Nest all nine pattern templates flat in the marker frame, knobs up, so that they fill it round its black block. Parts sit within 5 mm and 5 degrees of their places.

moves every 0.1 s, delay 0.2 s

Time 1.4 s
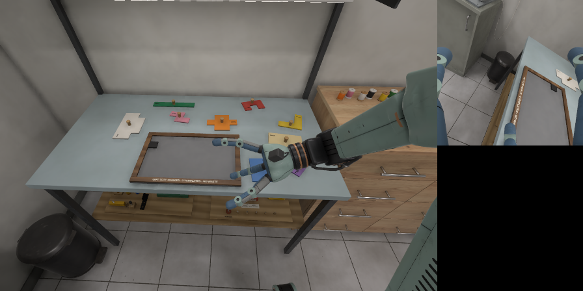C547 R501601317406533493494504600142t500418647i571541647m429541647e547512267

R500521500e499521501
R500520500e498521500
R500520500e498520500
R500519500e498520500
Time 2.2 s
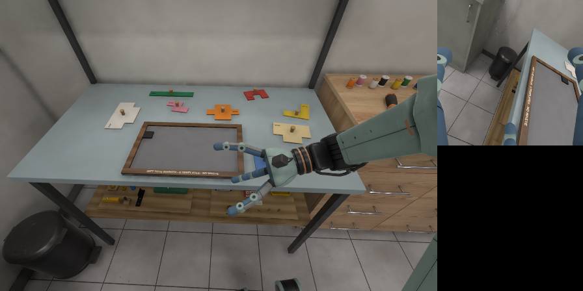C547 R501600313406533493494504600142t500418647i571541647m429541647e547512263

hold
hold
hold
hold
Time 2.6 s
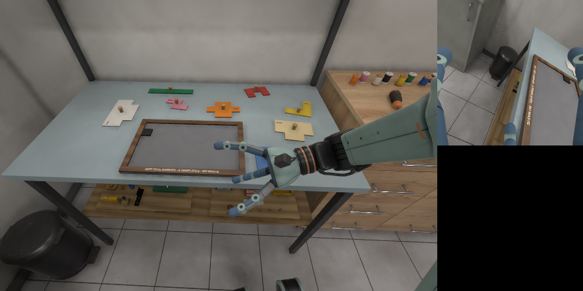C547 R502598312406533493494503600142t500418647i571541647m429541647e546512260

B501500500
B509501501
B523503502
B538505504
B549507505
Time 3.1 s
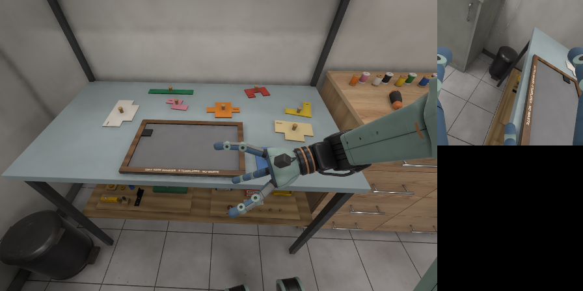C547 R502598312406533493494503600142t500418647i571541647m429541647e546512261

B554508506
B551507505
B543506505
B530504503
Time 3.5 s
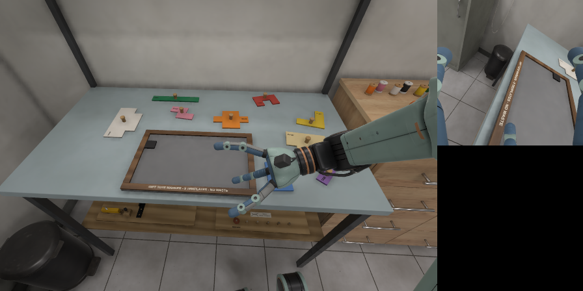C547 R502598312406533493494504600142t500418647i571541647m429541647e546512260

B513502501
B502500500
hold
B501500500
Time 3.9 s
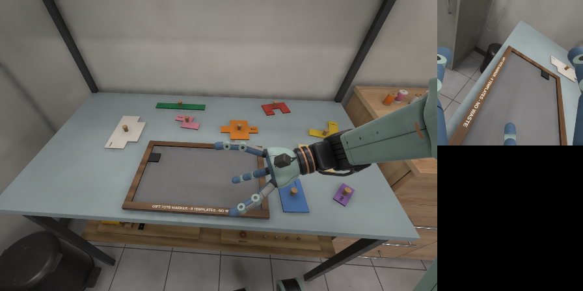C547 R502598312406533493494504600142t500418647i571541647m429541647e547512260

B503500501
B505501501
B505501500
B506501500
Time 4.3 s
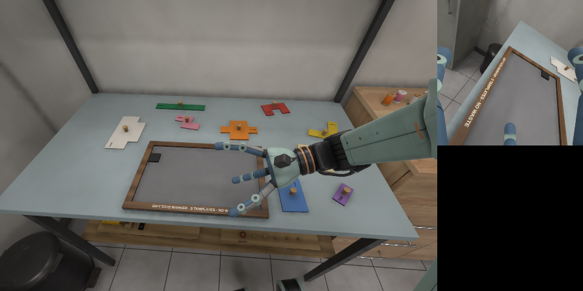C547 R502598312406533493494504600142t500418647i571541647m429541647e546512260

B507501501
B507501501
B508501501
B508501501
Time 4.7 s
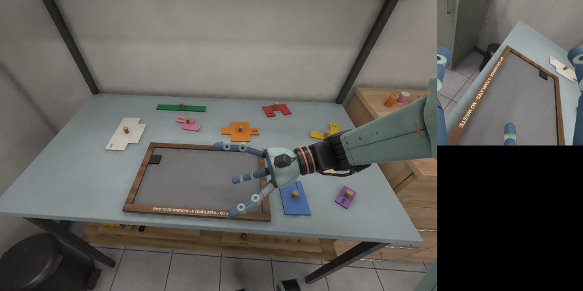C547 R502598312406533493494504600142t500418647i571541647m429541647e546512261

B509501501
B509501501
B510501501
B510501501
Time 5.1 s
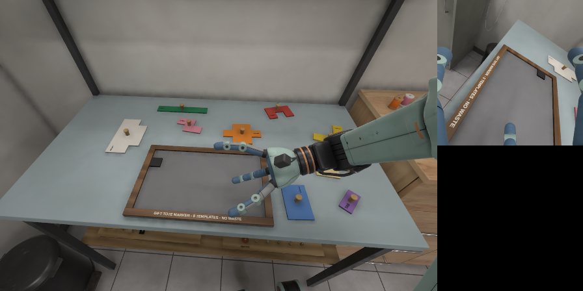C547 R502598312406533493494504600142t500418647i571541647m429541647e546512261

R500500500 B510501501
B510502501
B511502501
B511501501
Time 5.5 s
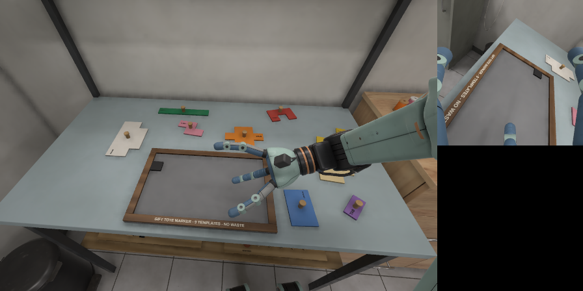C547 R502598312406533493494504600142t500418647i571541647m429541647e546512260

B511501501
B510501501
B510502501
B510502501
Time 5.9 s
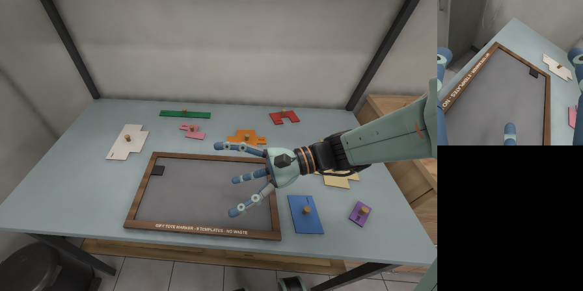C547 R502598312406533493494504600142t500418647i571541647m429541647e546512260

B509501501
B508501501
B508501501
B508501501
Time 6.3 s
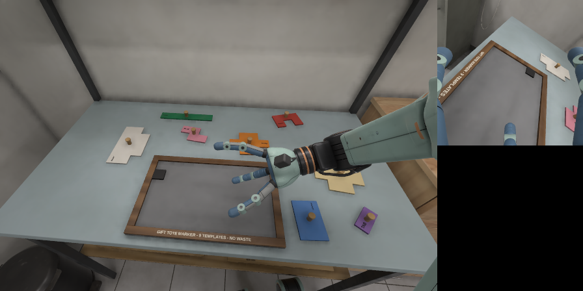C547 R502598312406533493494504600142t500418647i571541647m429541647e546512260

B508501501
B507501501
B505501500
B504500500
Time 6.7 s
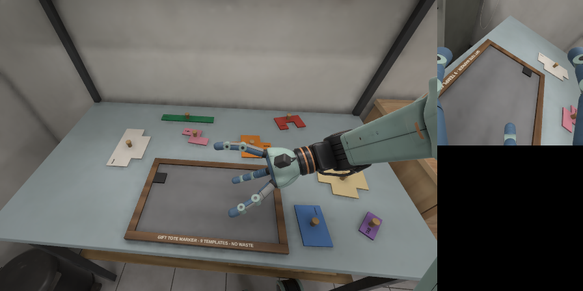C547 R502598312406533493494504600142t500418647i571541647m429541647e546512260

B504500500
B503500501
B502501501
B501501500
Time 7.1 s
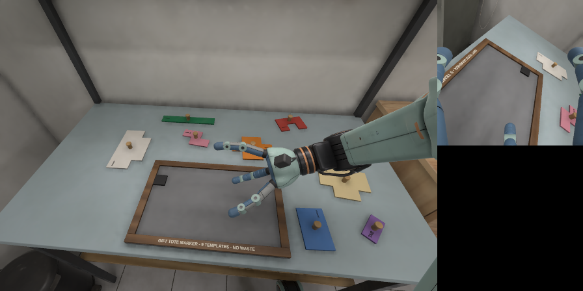C547 R502598312406533493494504600142t500418647i571541647m429541647e546512261

hold
hold
hold
hold
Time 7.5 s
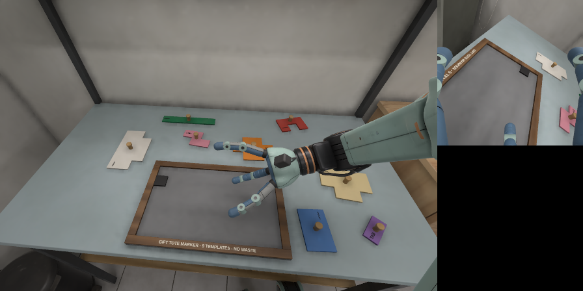C547 R502598312406533493494504600142t500418647i571541647m429541647e546512261

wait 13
R507500502504499497500t500502500i498499500m502499500
R516500505509497494500t500512500i490494500m510494500
R526500508515495490500i490494500m510494500
R533500510519493486500t500510499i491495499m509495499
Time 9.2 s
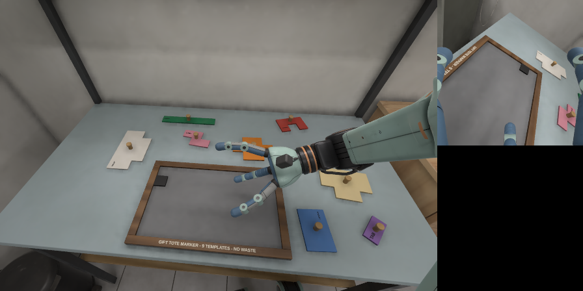C547 R504598313407536494493499600142t500420647i569540647m431540647e546512260

R536501511520492485500t500507499i491495499m509495499
R537501512520490484500t500506500i490495500m510495500
R538501512520489483500t500506500i489494500m511494500
R538500511519488483500t500506500i489494500m511494500
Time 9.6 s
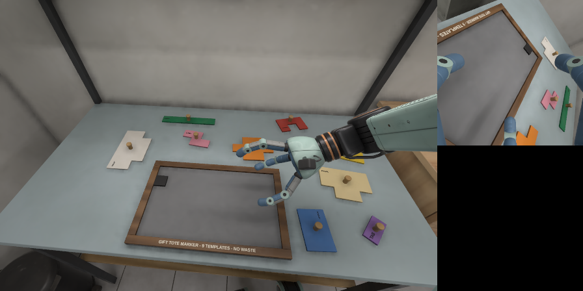C547 R519599317416555496479475595115t500433646i556532646m444532646e546511256

R538501511518487483500t500507500i490494500m510494500
R537501512517486483500t500508500i490494500m510494500
R537501512516485483500t500508500i490494500m510494500
R537501512516484482500t500509500i490494500m510494500
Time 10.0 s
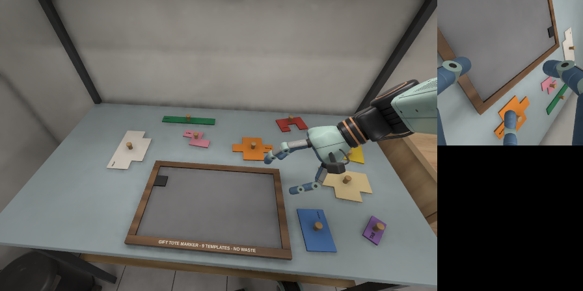C547 R536600322433574501454458578091t500441646i544525647m456525647e546510254

R537501512515484482500t500509500i490494500m510494500
R537501511513483482500t500511500i490494500m510494500
R537502512512482482500t500512500i490494500m510494500
R537502512511482481500t500512500i490494500m510494500
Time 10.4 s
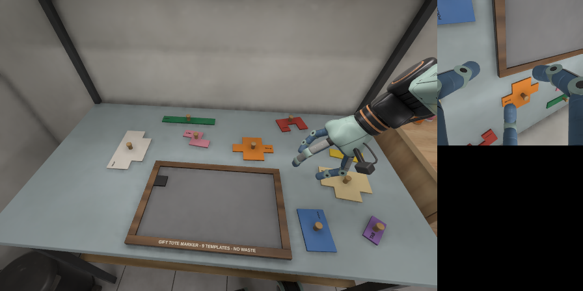C547 R553601328453588505427458553066t500452646i532519647m468519647e546510254

R537502512510482481500t500512500i496497500m504497500
R536502511508482481500t500512500i496498500m504498500
R537503512507481480500t500503500
R537506512505480481500t500505498i490494496m510494496
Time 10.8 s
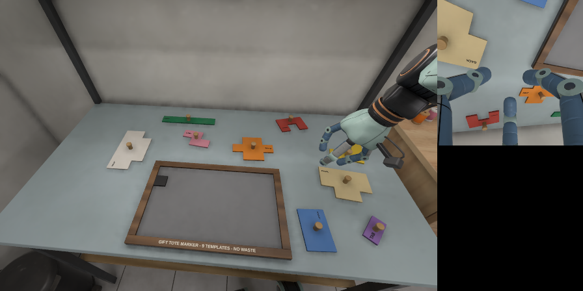C547 R570602333476597510406474524041t500467647i523513647m477513647e546510255

R536515512500481484500t500505500i499499500m501499500
R532523511495483487500t500508498i492496497m508496497
R520526508492489493500t500514495i485492492m515492492
R508523504491495498500t500500501i503502501m497502501
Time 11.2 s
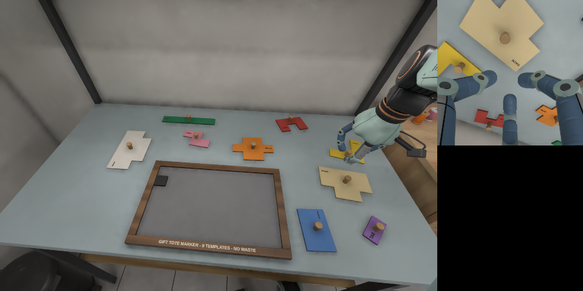C547 R586606338497599510400498495029t500474646i518510645m482510645e549511259

R502514501
hold
R500500500500500500500
R500500500
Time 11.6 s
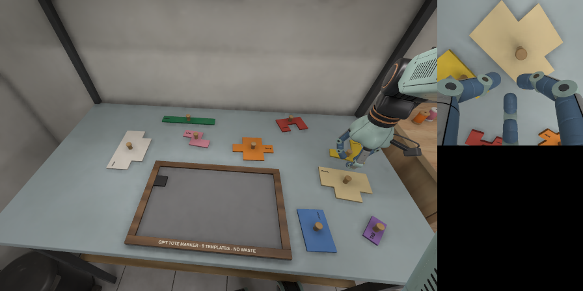C547 R590614339500600500401500487027t500477646i517510645m483510645e553515269

R500502499
R499507495
R498514491
R498520486
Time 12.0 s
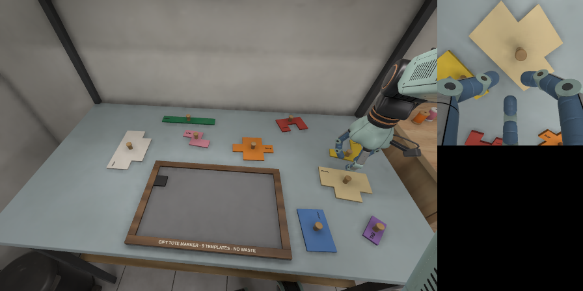C547 R590615339500600500401500487032t500476647i520512646m480512646e553515269

R498524484t500501500
R499524488t500504498i496497498m504497498
R499522494t500504500i497498500m503498500
R500520498t500502499i497498499m503498499
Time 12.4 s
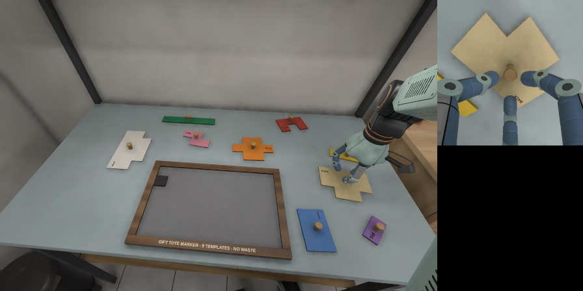C547 R589624333500600500401500487031t500476647i520512646m480512646e553515268

R500516500t500505499i494497498m506497498
R500515500t500507497i491494496m510494496
R499515500t500507498i491495497m509494496
hold
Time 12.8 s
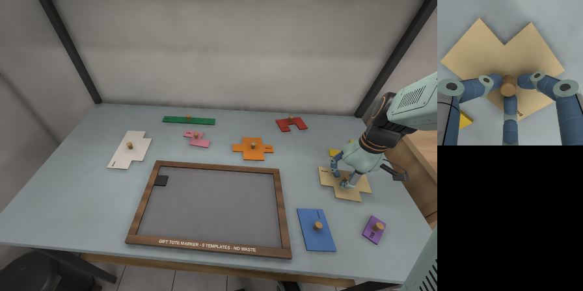C547 R590628333501600501401501487020t500481644i515509644m485509644e554516271

Ri496497499m502499499
hold
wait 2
R497500500
R495487500499502502500
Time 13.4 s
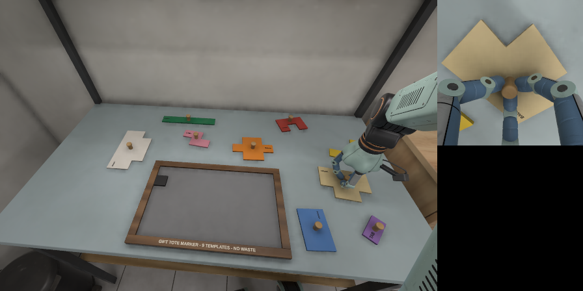C547 R590629333502600501401502487010t500484642i512508642m492505641e554516271

R487474499500508502500t500504500i495496498m501499500
R475468497500517501500t500505499i495495498
R461479497500527501500t500506498
R450492497500535501500i495494497m503498499
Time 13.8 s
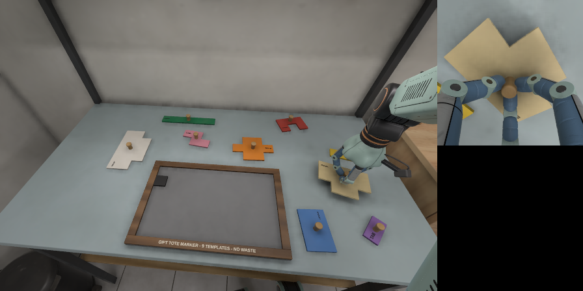C547 R586621332500600500400500496010t500485644i511508643m492505641e552514267

R445497497500539501500t500507497i494493496
R444498496499539502500
R445499496499539502500m503499499
R444499496500539501500
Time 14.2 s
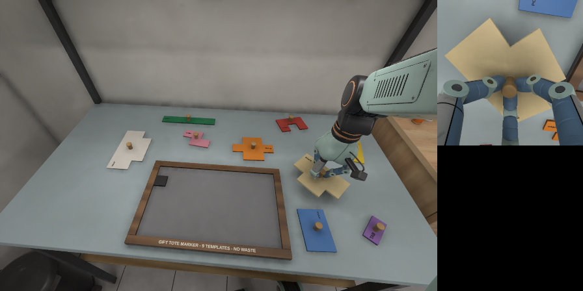C547 R564617330500600500412500547009t500485644i510508644m492504642e546511258

R444499496500539501500
R444499496499540502500
R445499497499539502500
R444500497499539502500
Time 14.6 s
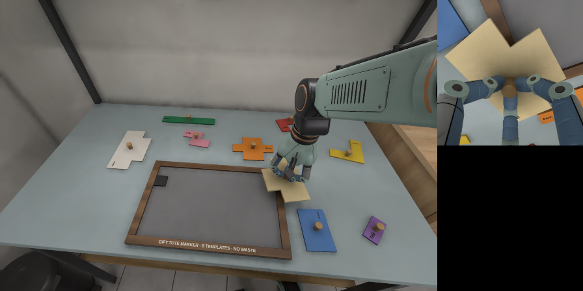C547 R540617328500600500453500588009t500485644i510508644m493505642e544510254

R443500496499540501500
R444501496499540501500
R445502496499539502500
R445501497500538502500t500507497i495492496m502499499
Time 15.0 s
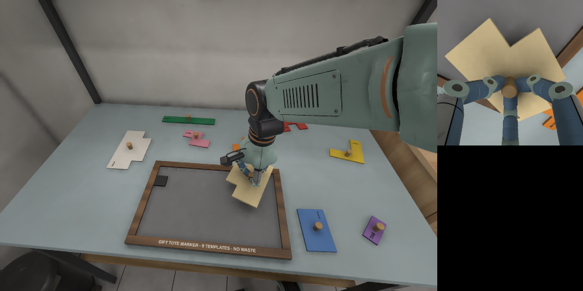C547 R515617327500600499511501599009t500485644i510508644m493505642e543511256

R444501497499538501500
R443502497499539501500
R445502497499539501500
R446503496499539501500
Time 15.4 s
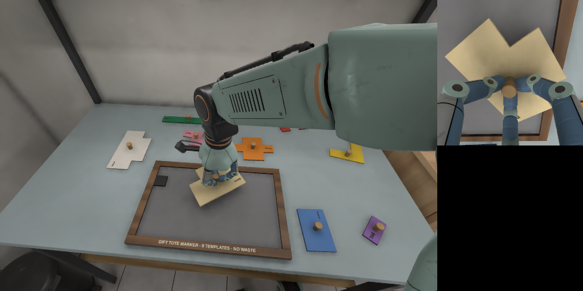C547 R491617325499600499564502577009t500485645i511508644m493505642e538513262

R454508497499533501500
R464514498499526501500
R479519499500515501500
R492521500500506501500
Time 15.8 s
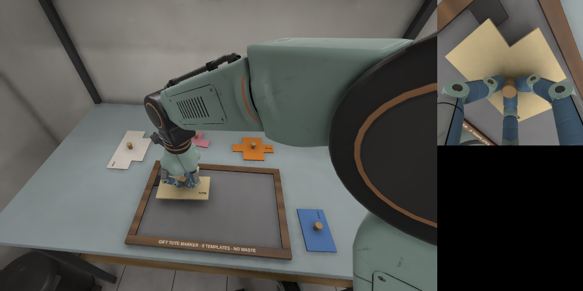C547 R470620323498600499594502534009t500485645i511508644m493505642e528518269

R498514500
hold
hold
R501497500
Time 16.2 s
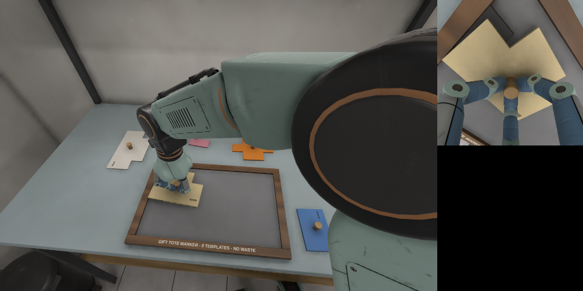C547 R465625323497600499597503524009t500487643i511509644m493506642e523520272

R501487499500499499500i495490496m502499499
R502479497500496497500
R503480494499493496500
R503500495499494496500
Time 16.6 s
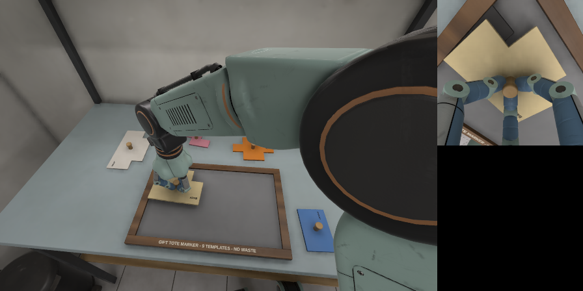C547 R466622323498600499597502525009t500486644i511508644m493505642e524520271

R502520497500496497500i493491496m502500500
R501525499
R500520500
R501512500t500505498i493494496m503497497
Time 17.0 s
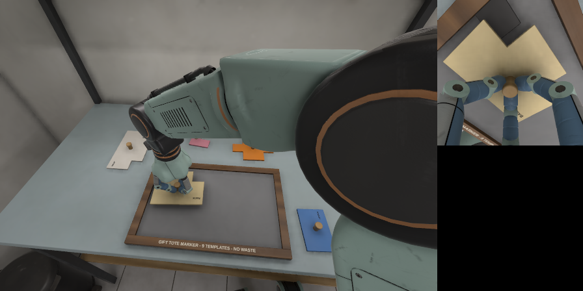C547 R467624321503600499594498533009t500486645i512508644m493505643e523520270

R501512500
hold
hold
R501514498498503497500
R500516496498504495500
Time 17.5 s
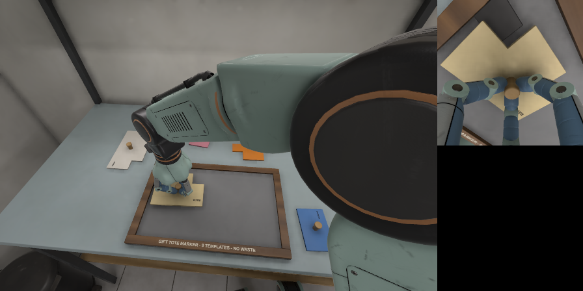C547 R467625321501600500594499533009t500488643i511509644m493506642e523520272

R500518495498505493500
R500520494498505493500
R501521494
R502523494
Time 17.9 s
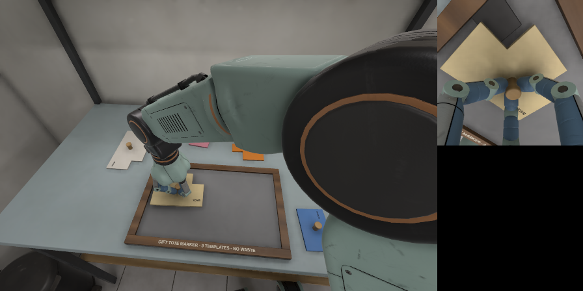C547 R466626321505600499596496529008t500489641i512510643m493506642e521521272

R503524495
R502526495
R501527497
R500528499
